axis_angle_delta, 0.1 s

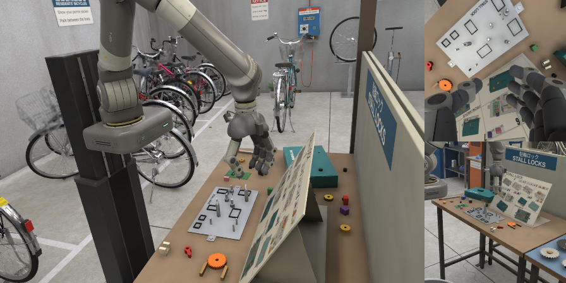R 536 -10 174, 0 0 -100, 52 85 0, 45, tips 0 -35 176, 30 33 178, 0 33 178, -30 33 178. Base. Camera 857 -758 599, -47 80 -38, 88 47 -10

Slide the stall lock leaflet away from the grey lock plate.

position: 2.6 -0.4 5.0; rotation: -0.07 0.08 -0.99 7.0; gripper: 4.6; thumb: 0.0 0.0 0.0; index: 0.0 0.0 0.0; middle: 0.0 0.0 0.0; ring: 0.0 0.0 0.0
